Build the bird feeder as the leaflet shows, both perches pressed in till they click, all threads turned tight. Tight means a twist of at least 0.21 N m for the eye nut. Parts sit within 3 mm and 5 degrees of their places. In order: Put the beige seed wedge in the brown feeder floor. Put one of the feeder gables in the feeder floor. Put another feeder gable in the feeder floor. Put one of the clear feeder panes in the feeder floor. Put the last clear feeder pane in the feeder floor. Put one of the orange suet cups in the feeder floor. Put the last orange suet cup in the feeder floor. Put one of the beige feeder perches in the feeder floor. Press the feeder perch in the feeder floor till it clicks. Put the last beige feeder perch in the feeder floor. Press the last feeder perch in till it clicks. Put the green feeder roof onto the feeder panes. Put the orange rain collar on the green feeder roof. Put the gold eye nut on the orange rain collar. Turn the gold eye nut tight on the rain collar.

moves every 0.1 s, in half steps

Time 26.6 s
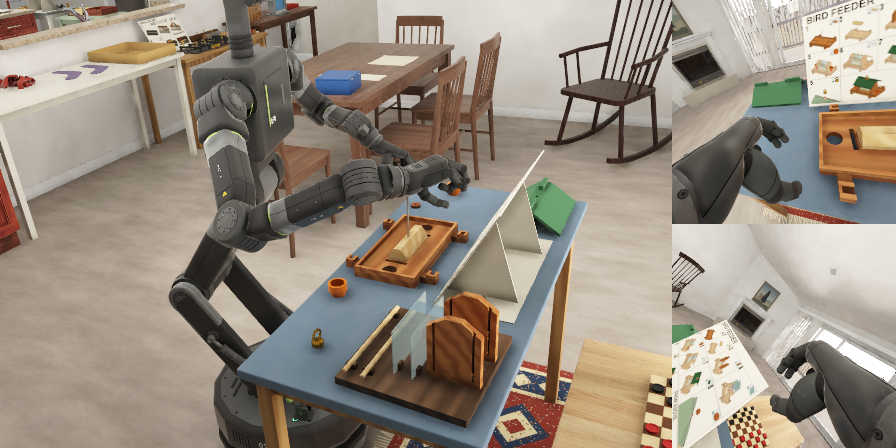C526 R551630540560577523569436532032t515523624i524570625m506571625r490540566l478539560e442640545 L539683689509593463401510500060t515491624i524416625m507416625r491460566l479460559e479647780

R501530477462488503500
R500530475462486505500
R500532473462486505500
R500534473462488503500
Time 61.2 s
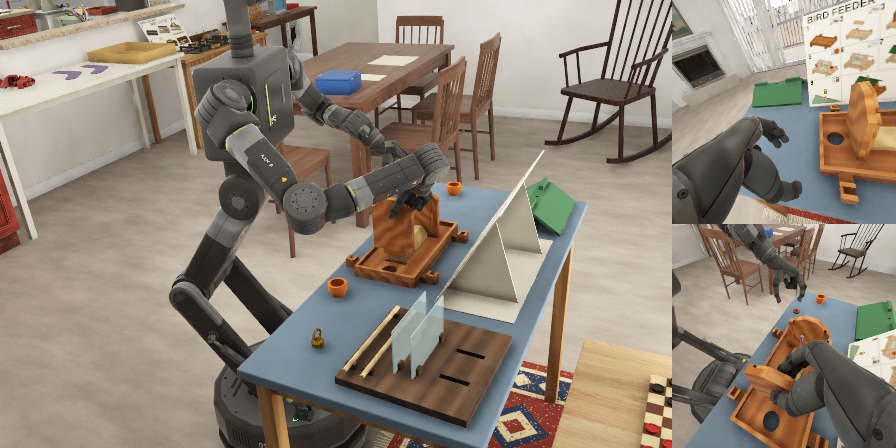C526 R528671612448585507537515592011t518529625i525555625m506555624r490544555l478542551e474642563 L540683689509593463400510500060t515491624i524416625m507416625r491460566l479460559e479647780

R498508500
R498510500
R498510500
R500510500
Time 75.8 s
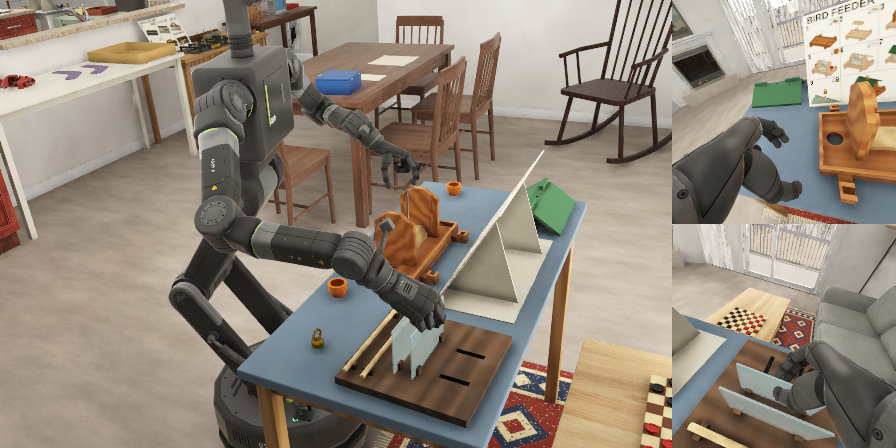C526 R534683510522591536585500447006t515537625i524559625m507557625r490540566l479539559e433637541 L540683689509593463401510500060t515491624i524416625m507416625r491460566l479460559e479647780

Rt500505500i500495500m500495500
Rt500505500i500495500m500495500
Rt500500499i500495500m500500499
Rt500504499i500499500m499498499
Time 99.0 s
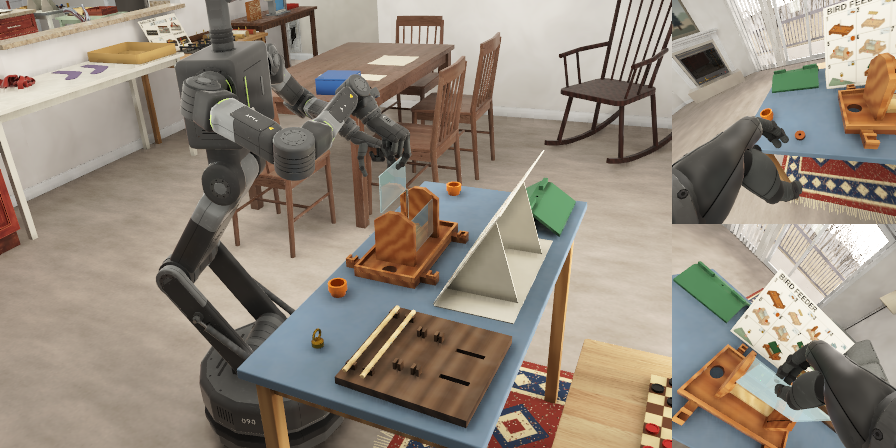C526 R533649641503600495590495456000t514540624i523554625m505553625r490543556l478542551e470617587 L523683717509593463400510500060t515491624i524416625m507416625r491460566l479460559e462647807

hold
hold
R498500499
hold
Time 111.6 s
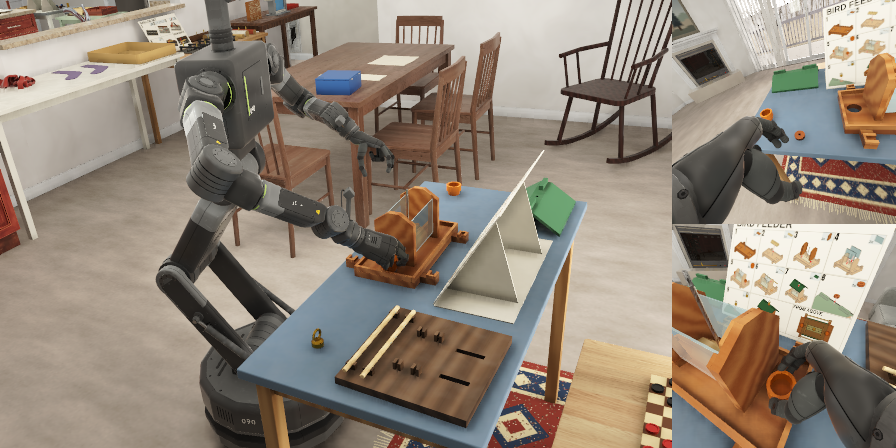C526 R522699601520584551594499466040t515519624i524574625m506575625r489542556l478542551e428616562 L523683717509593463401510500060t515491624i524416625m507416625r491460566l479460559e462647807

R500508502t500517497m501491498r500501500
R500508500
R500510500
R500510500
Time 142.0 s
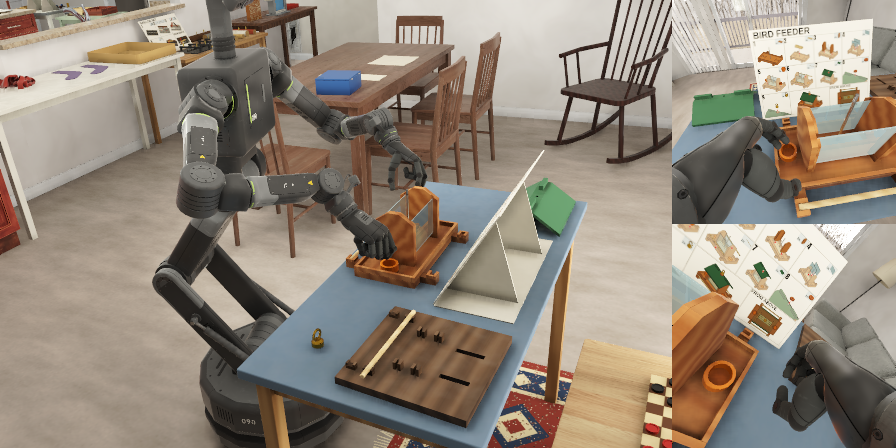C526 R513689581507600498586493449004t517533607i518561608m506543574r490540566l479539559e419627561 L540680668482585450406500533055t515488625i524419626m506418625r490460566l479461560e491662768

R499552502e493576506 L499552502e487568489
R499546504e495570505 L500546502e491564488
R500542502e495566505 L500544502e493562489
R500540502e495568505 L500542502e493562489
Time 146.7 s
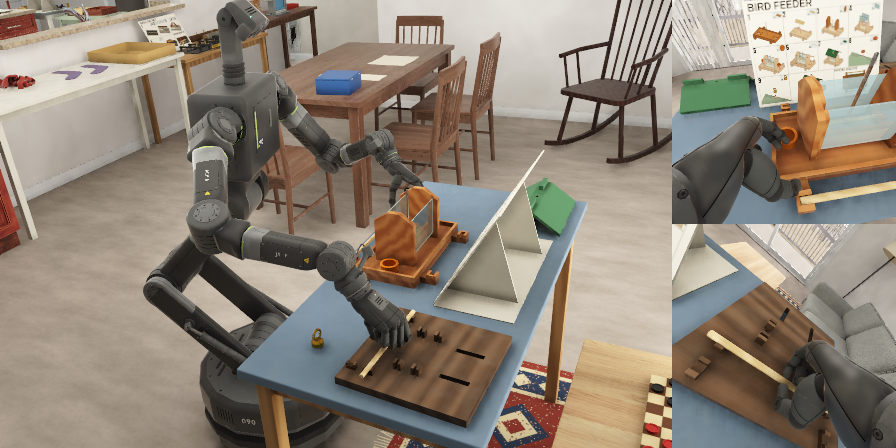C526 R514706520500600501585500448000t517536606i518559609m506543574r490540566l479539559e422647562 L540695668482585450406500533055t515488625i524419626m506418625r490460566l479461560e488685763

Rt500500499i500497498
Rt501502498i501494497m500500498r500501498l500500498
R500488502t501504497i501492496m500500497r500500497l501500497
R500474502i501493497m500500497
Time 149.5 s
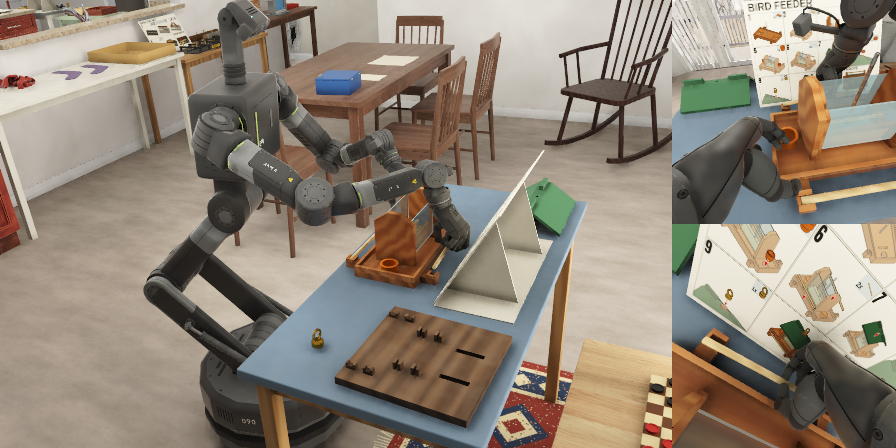C526 R562703615473595515582531452000t517537605i519556608m506545563r490542556l478541551e477654600 L540695668482585450406500533055t515488625i524419626m506418625r490460566l479461560e488685763

R498502500
hold
hold
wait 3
R498496499
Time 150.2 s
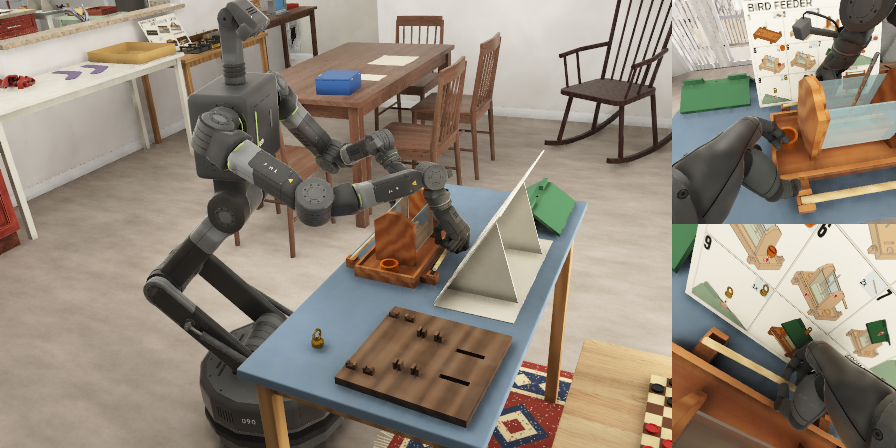C526 R562704615473595515583531453000t517537605i519556608m506545563r490542556l478541551e477654600 L540695668482585450406500533055t515488625i524419626m506418625r490460566l479461560e488685763

hold
hold
hold
R500498500502504500500
R500500500504508499500
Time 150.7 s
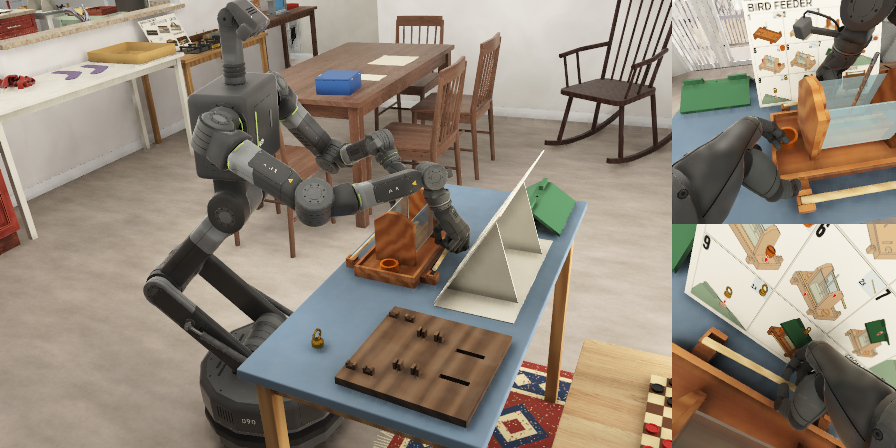C526 R562704615473595516582531452000t517537605i519556608m506545563r490542556l478541551e477654600 L540695668482585450406500533055t515488625i524419626m506418625r490460566l479461560e488685763

R500502500505508497500
R498502500505508497500
R498500500
hold
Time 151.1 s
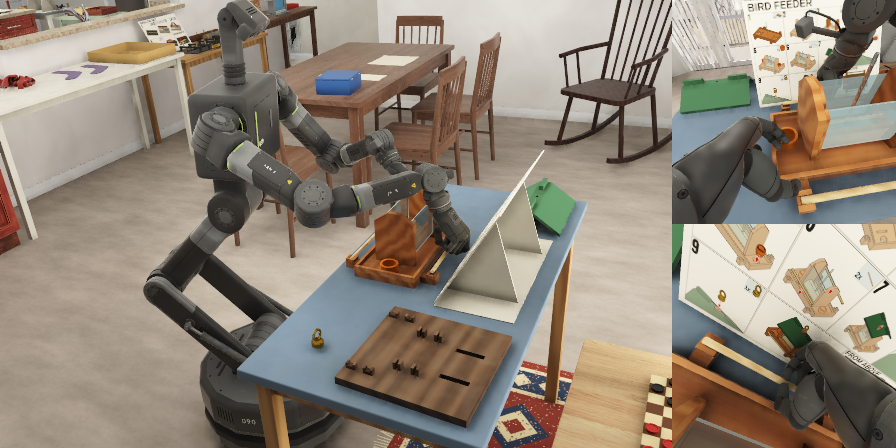C526 R562705615476595520580531449000t517537605i519556608m506545563r490542556l478541551e477655600 L540695668482585450406500533055t515488625i524419626m506418625r490460566l479461560e488685763

hold
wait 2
R498500500
R498504500500502500500
R498508500
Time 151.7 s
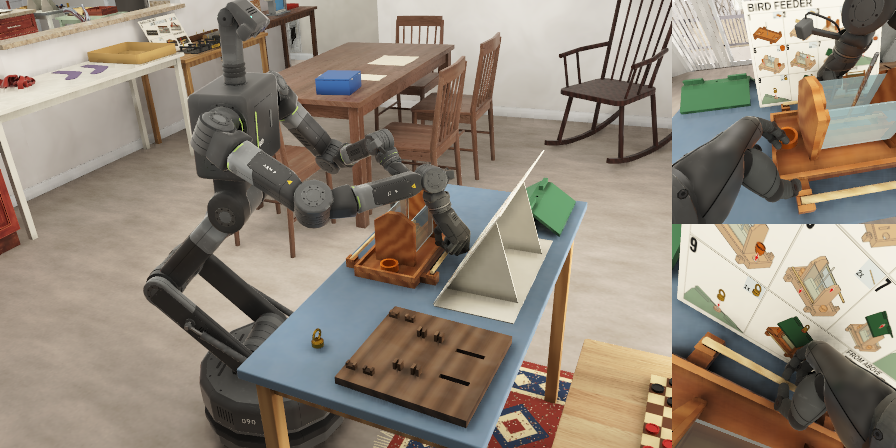C526 R562705615476595521580531448000t517537605i519556608m506545563r490542556l478541551e477655600 L540695668482585450406500533055t515488625i524419626m506418625r490460566l479461560e488685763

R498510500
R498510500
R499510502
R498510500
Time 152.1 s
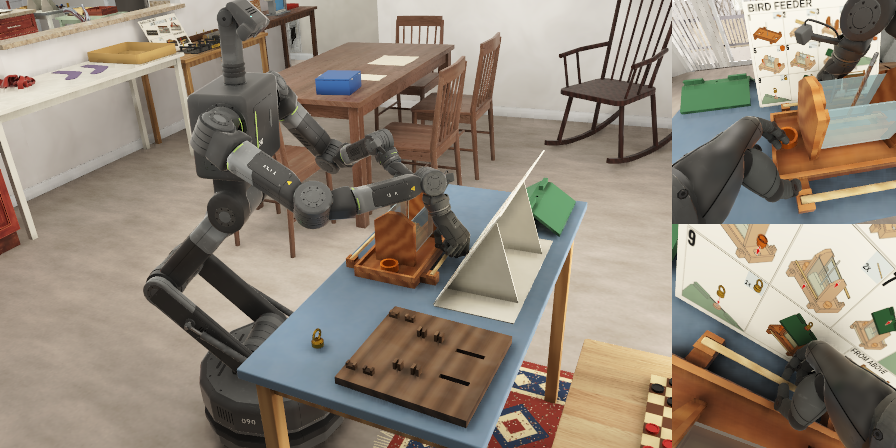C526 R562707615476595520580531448000t517537605i519555608m506545563r490542556l478541551e476656600 L540694668482585450406500533055t515488625i524419626m506418625r490460566l479461560e488685763

hold
R498498500500500500500
Rt501505499r500501499
hold
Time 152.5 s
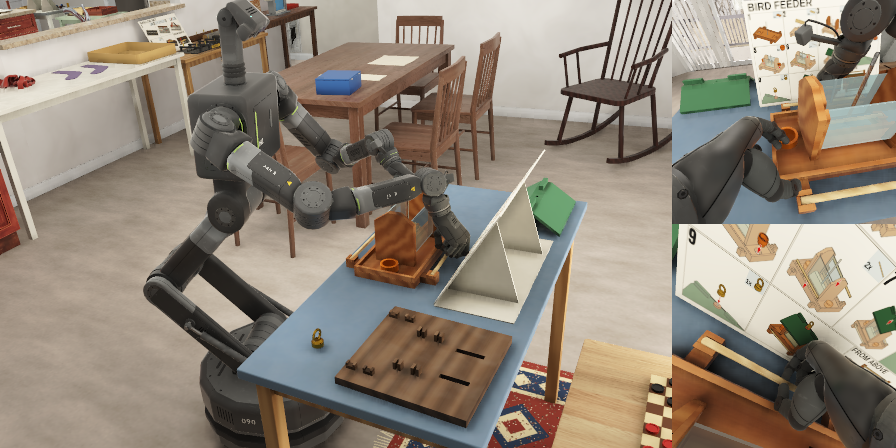C526 R562707615477595520580531448000t517536606i519555608m506545563r490543556l478541551e476657600 L540695668482585450406500533055t515488625i524419626m506418625r490460566l479461560e488685762

hold
hold
hold
Rt501504499i501496497
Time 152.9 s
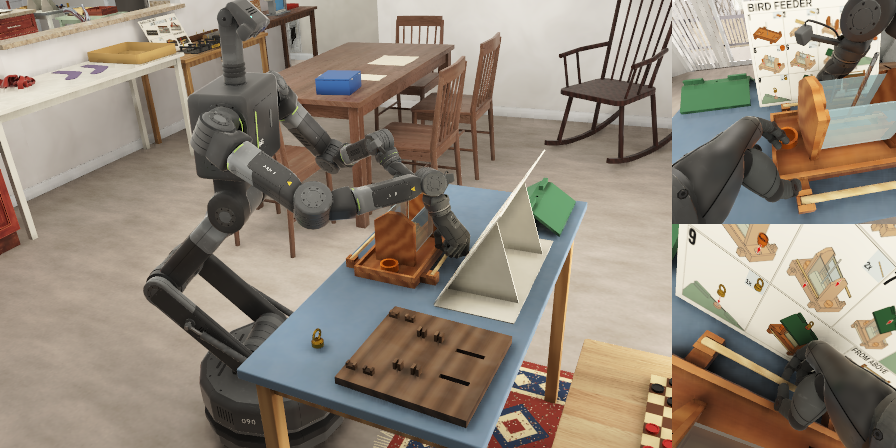C526 R562707615476595520580531448000t517536606i519555608m506545563r490543556l478541551e476656600 L540695668482585450406500533055t515488625i524419626m506418625r490460566l479461560e488685762

R498496500t500502500i500498499
Rt500499500i500501500
Ri500501500
R500492498498500499500t500498500i500502500
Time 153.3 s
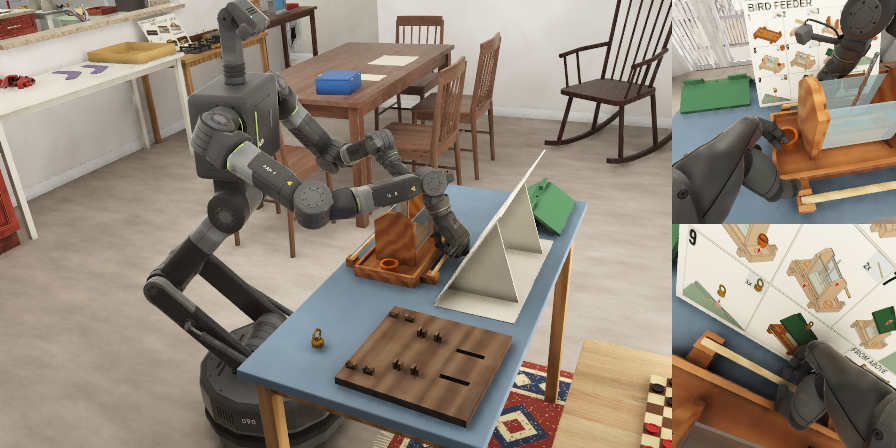C526 R562707615476595520580531448001t517535606i519556608m506545563r490543556l478541551e476656600 L540695668482585450406500533055t515488625i524419626m506418625r490460566l479461560e488685763

R500486498497500495500t501504498i501496498m500499511r500497510l501498508
R500484498491500486500t502513494i502488493m500499509r500498508l501498507
R496486501489500478500t503520488i504482488m500499504r500499504l500499503
R496490501490500482500t503519488i503483488m500500497r500500497l500500498
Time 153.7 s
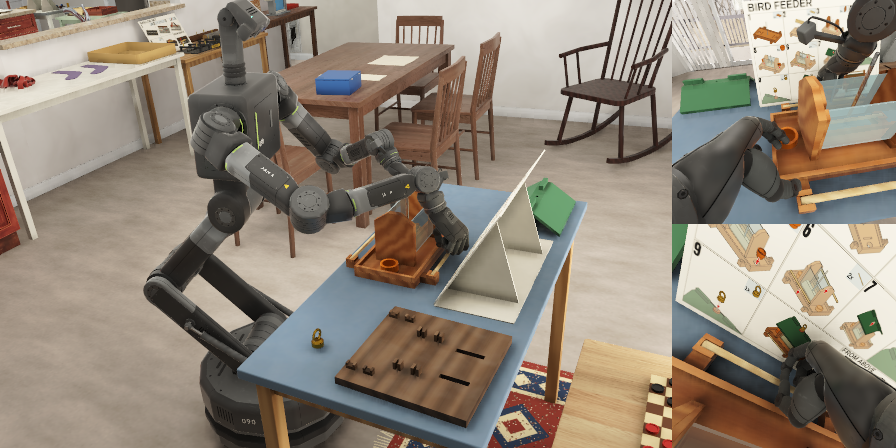C526 R563705614486598514582519447000t518540604i521552605m506544570r490541562l479540557e474658597 L540695668482585450406500533055t515488625i524419626m506418625r490460566l479461560e488685763

Rt499500502i497499502m500500503r500499503l500500502
Rt500501503i499500503m500500505
Rt501502502
Rt502507496i502493496m500500501r500501500
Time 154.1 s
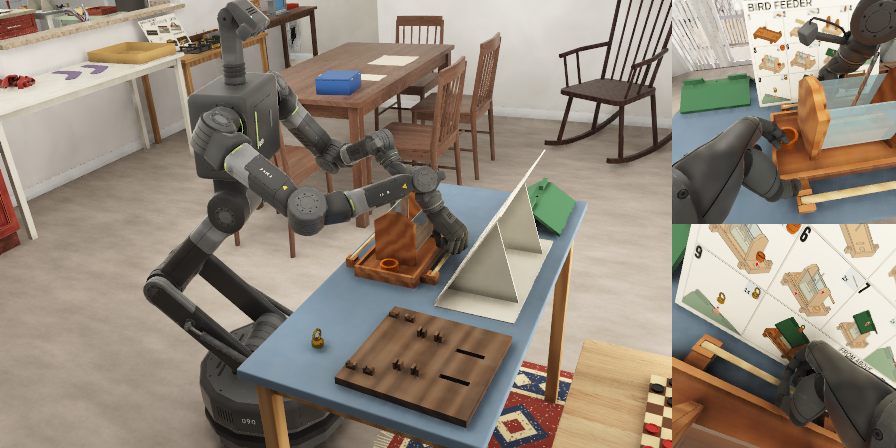C526 R563705614488598513582517446000t517541607i519552609m506543574r490540566l479539559e472659596 L540695668482585450406500533055t515488625i524419626m506418625r490460566l479461560e488685763

Rt503516489i504484489m500500497r500500497l500500498
R498502500t504521484i503480483r500500497l501500497
R498508500t503516489i500486489m500500497r500500497
R498512500t503510493i502491493m500500497r500500497l501501498
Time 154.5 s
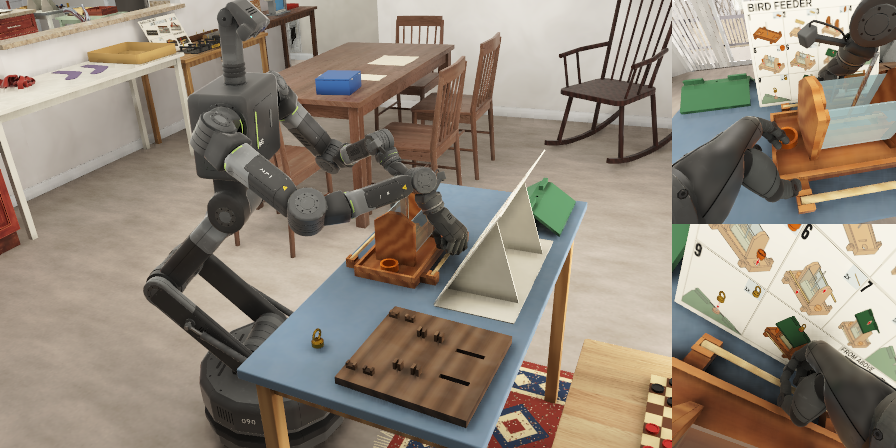C526 R563706614488598513583517446000t515542606i520550607m506543570r490540562l479539556e472659597 L540695668482585450406500533055t515488625i524419626m506418625r490460566l479461560e488685763

R498514500t503505496i502495496m500500497r500500497l500500498
R496516501t502502498i501499498m500500497r500500497l500500498
R496520501t502501499i500499499m500500497r500500497l500500498
R497522503t502510495i499492496m500500497r500501498l500501498
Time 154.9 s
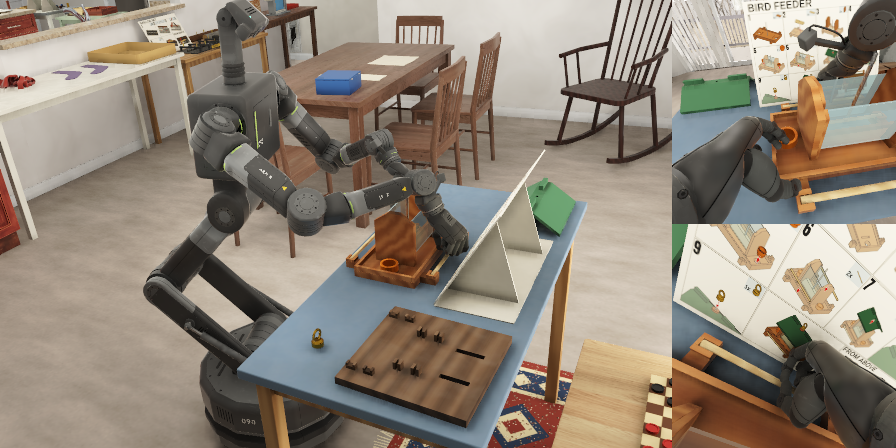C526 R563707614489598513583517446000t516541603i521551605m507543566r490540559l479540554e472659597 L540694668482585450406500533055t515488625i524419626m506418625r490460566l479461560e488685762

R496526501t504518490i502484490m500501498
R494528501t506521488i504482487m500501498l500501499
R492530500r499501499l500501499
R492532500m500501498l500501498
R494534499i504481487r500501498
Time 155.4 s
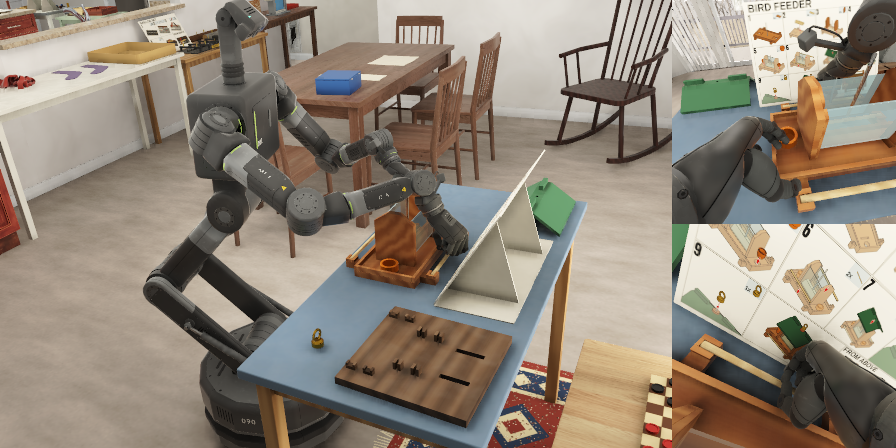C526 R563707614490599513583516446000t515541603i520550605m507545564r490541557l478541552e472660597 L540694668483585450406500533055t515488625i524419626m506418625r490460566l479461560e488685762

Rr500501499
Rt506522488
Rr500501499
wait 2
R498502500t506521489i504482488
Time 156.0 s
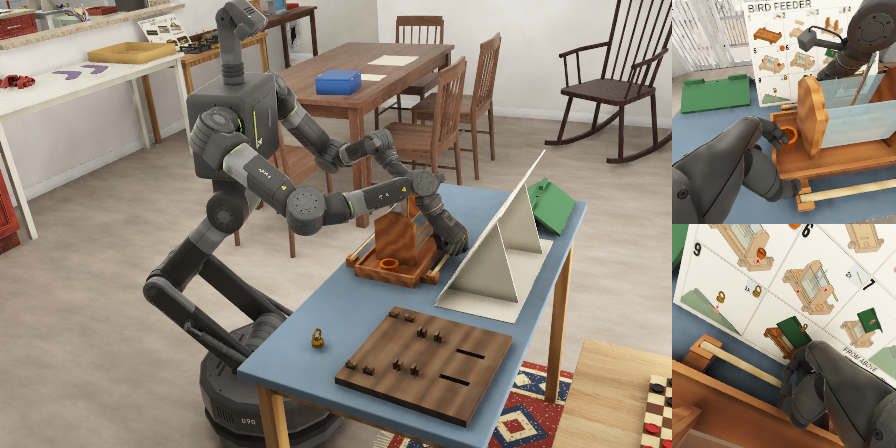C526 R563707614490599513583516446000t515541603i520550606m507545563r490543556l478542551e472660597 L540694668483585450406500533055t515488625i524419626m506418625r490460566l479461560e488685762

R494504501t504513494i502490493m500499503r500499502l500499501
R494506501t503500500i500503499m500498507r500498506l501498506
Rt503491502i499510501m500499508r500498509l501498505
Ri498510502l501499507
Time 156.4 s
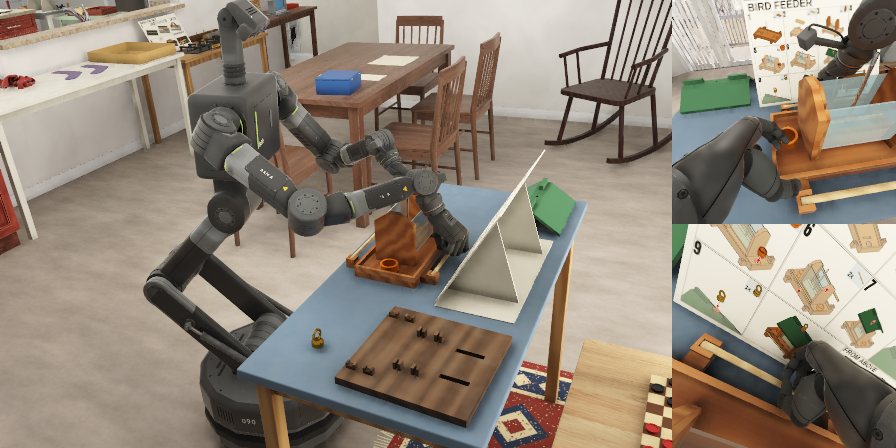C526 R563707614488598513583517446000t516541603i519554606m507543569r490540561l479540555e472660597 L540695668482585450406500533055t515488625i524419626m506418625r490460566l479461560e488685762

Rm500500505
R495504503t501491504r500500502l500500502
R495496503t501491504i500501500l500500501 L505494505
R496480501t501491504 L514486509
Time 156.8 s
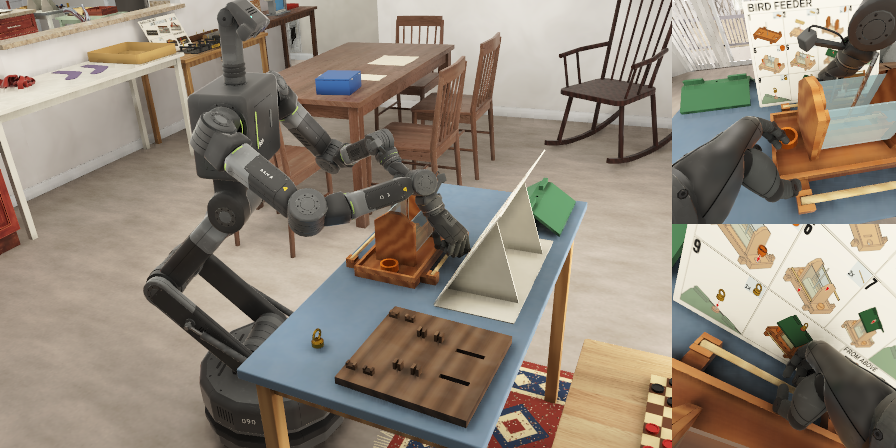C526 R563707614488598513583517446002t518535605i518561608m507543573r490540565l479539559e472660597 L540694668482585450406500533055t515488625i524419626m506418625r490460566l479461560e488685763

R503452503500498498500t500499501 L535474519498498500500
R509428512499494496500t499502499 L556466528496498501500
R515414529499490494500t499503499 L574458536494496501500
R518412549498486492500 L581456541492496502500
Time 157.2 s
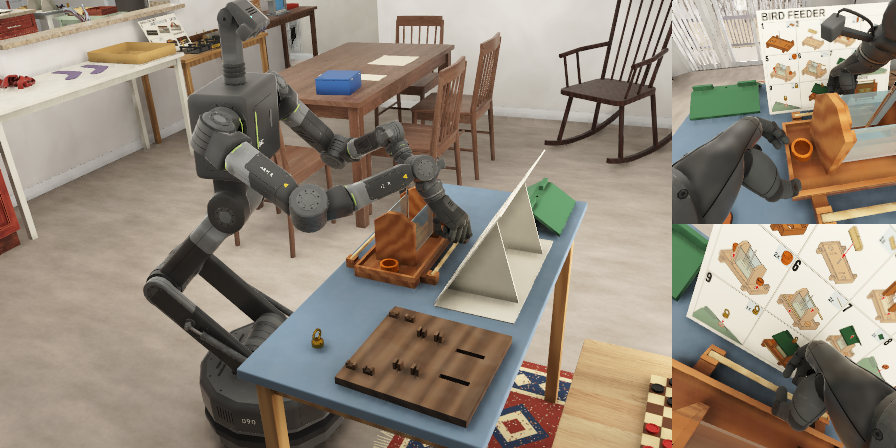C526 R565695616490599512585515449006t517531607i518561608m507543574r490540566l479539559e474656597 L551688673482584448405500532055t515488625i524419626m506418625r490460566l479461560e493681764

R519412565500482490500 L584456542492496502500
R515414574500480490500t500501500 L579458541494496501500
R511420584499478488500e527470520 L567462532496498501500
R506432589499478488500 L547472524498498500500
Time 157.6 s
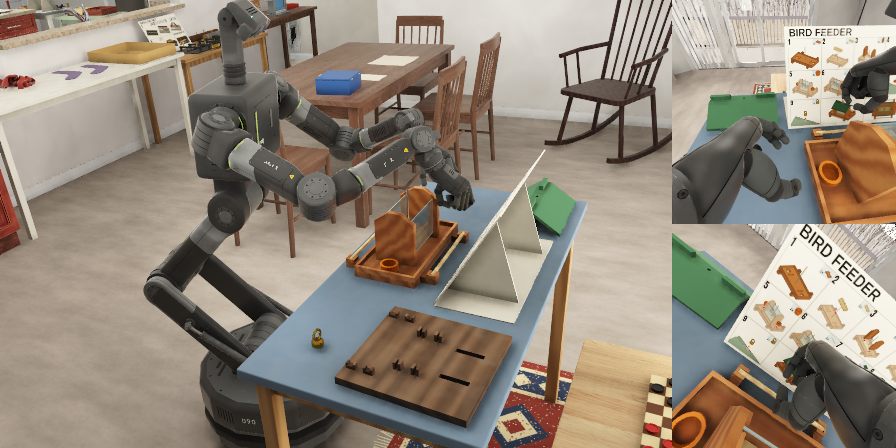C526 R569679630495599511591509460004t517533607i518561608m507543574r490540566l479539559e480650600 L566681680482581445405500530055t515488625i524419626m506418625r490460566l479461560e500674764

R505444593499480488500 L526484515
R505452593500482490500 L512492507
R506460579500486492500 L502496501
R505470556501490496500
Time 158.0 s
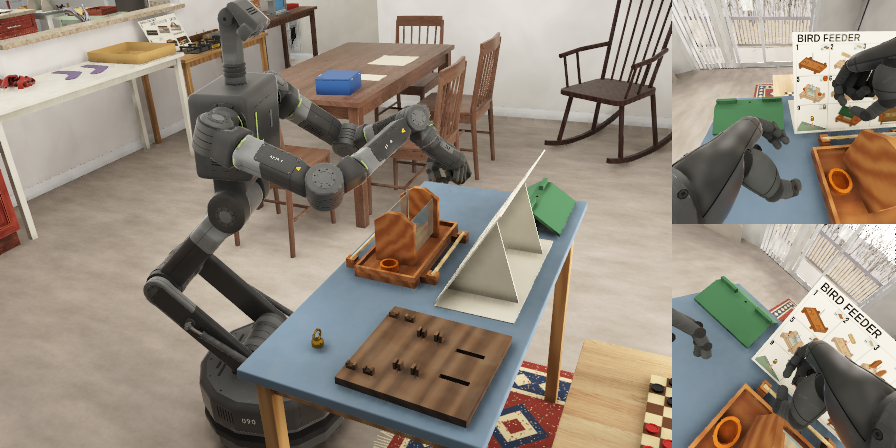C526 R570669648501600510596502472004t517533607i518561608m507543574r490540566l479539559e485647607 L570679682482581444404500530055t515488625i524419626m506418625r490460566l479461560e502672764

R501480533
R499488513500498498500
hold
hold
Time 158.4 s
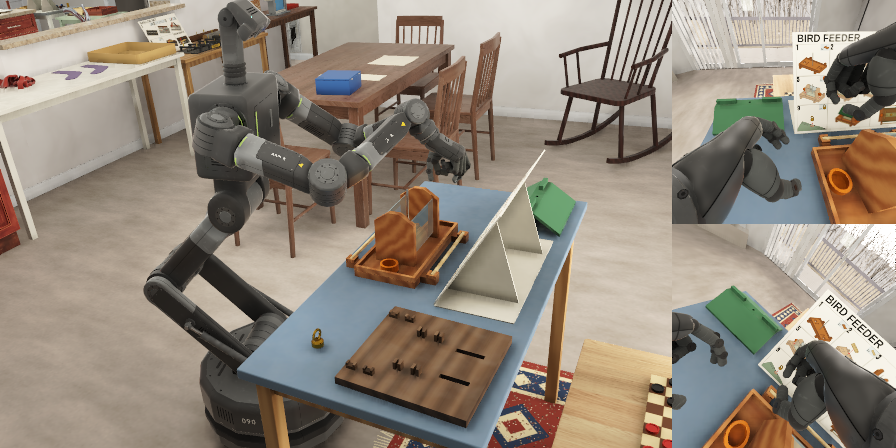C526 R571667652502600509597500474004t517533607i518561608m507543574r490540566l479539559e486646609 L570679682483581444404500530055t515488625i524419626m506418625r490460566l479461560e502672764

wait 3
L498498499
L497498497
hold
hold
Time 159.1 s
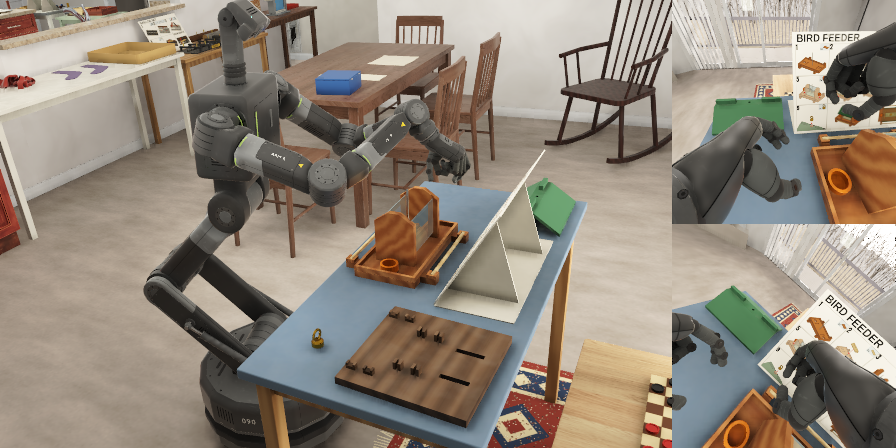C526 R571667652502600510597500474004t517533607i518561608m507543574r490540566l479539559e486646609 L570679681483581444404500530055t515488625i524419626m506418625r490460566l479461560e502672764

hold
B501502499
B505509495
B511520489
R503500505 B517531483
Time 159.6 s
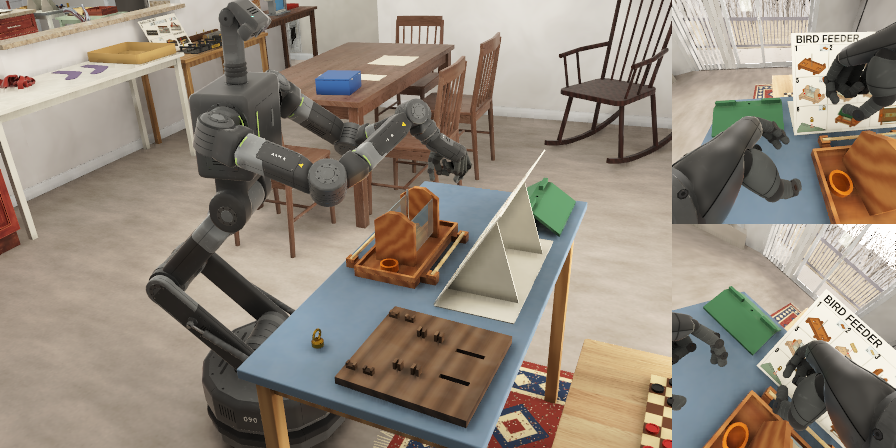C526 R572667652503599510596500473004t517533607i518561608m507543574r490540566l479539559e488646612 L571678681482581445405500530055t515488625i524419626m506418625r490460566l479461560e506672766

L504502509498500500500 B522540478
B527547473
B530552470
B532555468
